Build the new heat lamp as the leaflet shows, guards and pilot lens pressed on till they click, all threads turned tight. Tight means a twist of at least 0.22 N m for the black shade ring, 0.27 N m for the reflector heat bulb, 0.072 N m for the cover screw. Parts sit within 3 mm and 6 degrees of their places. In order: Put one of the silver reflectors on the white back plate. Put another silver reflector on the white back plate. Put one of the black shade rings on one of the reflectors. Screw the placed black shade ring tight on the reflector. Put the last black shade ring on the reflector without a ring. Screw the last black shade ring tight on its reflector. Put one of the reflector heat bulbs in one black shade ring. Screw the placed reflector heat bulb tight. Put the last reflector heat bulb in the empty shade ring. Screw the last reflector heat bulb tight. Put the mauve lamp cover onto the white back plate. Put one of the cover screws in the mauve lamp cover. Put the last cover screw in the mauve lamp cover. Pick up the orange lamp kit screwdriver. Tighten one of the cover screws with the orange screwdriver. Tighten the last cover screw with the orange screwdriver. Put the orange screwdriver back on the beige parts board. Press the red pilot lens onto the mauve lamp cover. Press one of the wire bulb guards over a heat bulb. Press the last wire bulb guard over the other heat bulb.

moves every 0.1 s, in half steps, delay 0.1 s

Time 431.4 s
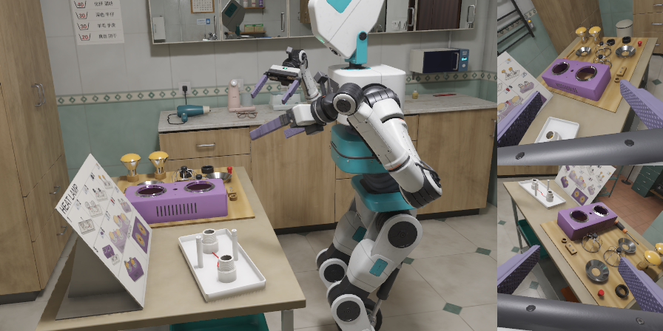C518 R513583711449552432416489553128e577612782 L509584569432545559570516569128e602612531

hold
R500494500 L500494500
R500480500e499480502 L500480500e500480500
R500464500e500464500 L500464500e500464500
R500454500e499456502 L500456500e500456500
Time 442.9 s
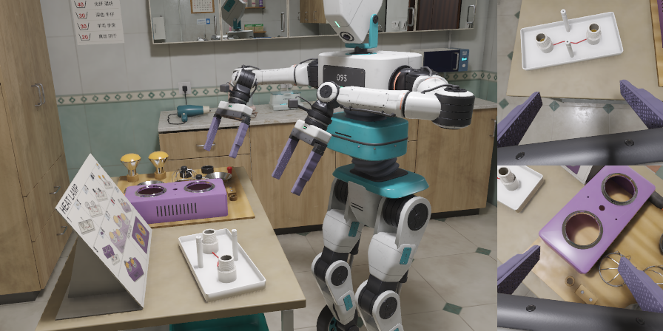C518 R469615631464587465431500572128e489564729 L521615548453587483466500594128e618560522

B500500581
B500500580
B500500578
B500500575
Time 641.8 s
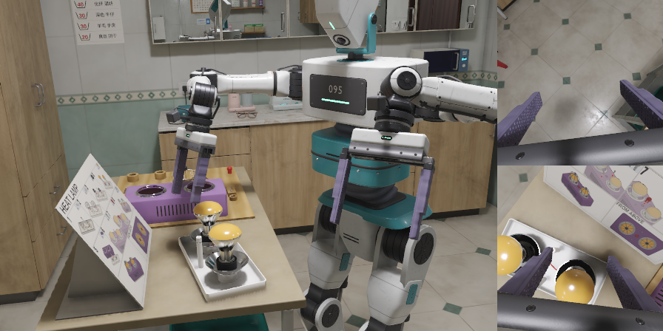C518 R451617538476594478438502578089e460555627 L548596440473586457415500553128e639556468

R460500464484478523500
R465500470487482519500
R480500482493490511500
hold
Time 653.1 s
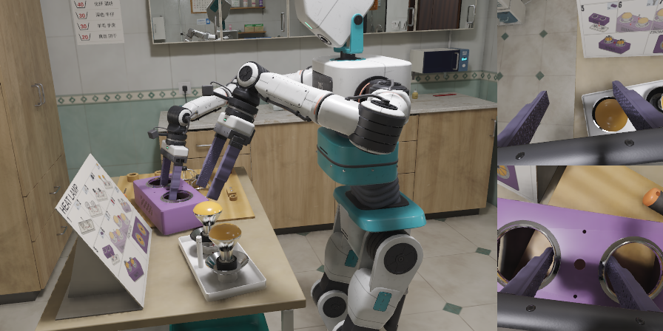C518 R425645618479597489453500588085e491567678 L470596498457588478473511596094e554555461

L475508593487534488500e420484543
R502498501 L476510589489534489500
R505478503 L477512585489532489500
R508454508 L478516583489532489500
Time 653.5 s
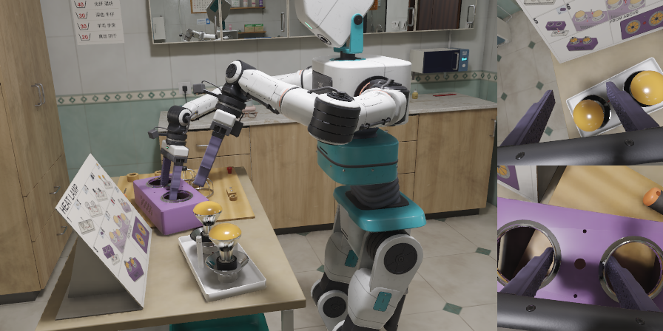C518 R425644618479597489453500588085e491567679 L465598518460589480500522598085e536552470

R507444519502492501500 L476518583489534489500
R504446530506484502500 L477520579489534489500
R496452547507476504500 L478526575489532489500
R489460555509468505500 L476530572489532489500
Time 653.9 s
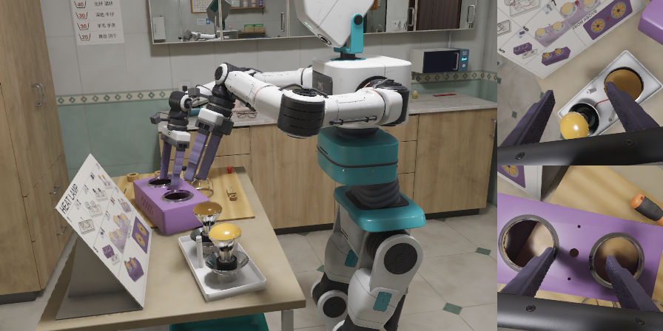C518 R426631625478597490443496582085e493560686 L459604538464591481530531590085e519552486

R482466559511466505500 L475532570489534489500
R480468559511466507500e512480524 L476536566488534491500
R478472558509466506500e512484524 L477540564488532491500
R476476558511466505500e513490520 L479544563489532489500
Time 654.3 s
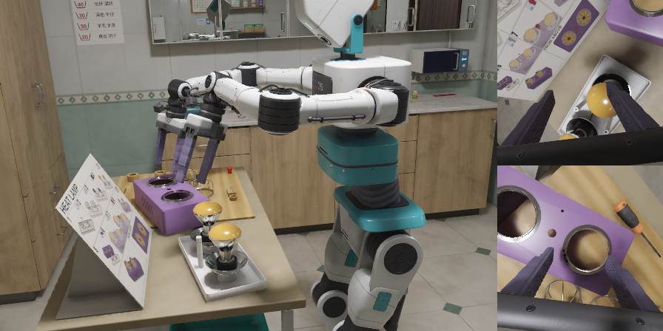C518 R422625636476597491426488566085e496557690 L454611551467592481551535578085e512553496

R477482556511466505500e510490515 L478548560489534489500
R475484553511466507500 L479554556488534491500
R472486549511466507500 L479558554488532491500
R473490547511466505500 L480560551488532491500
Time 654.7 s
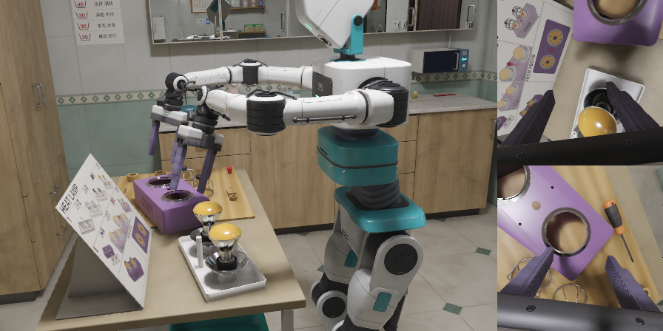C518 R416620650473596492411479541085e498555694 L449624566471593479574536556085e504558514

R472496544511466505500 L485554540490528491500
R473500540511466507500 L488542528493520494500
R474504534511466507500 L494524515497510497500
R473508530511466507500
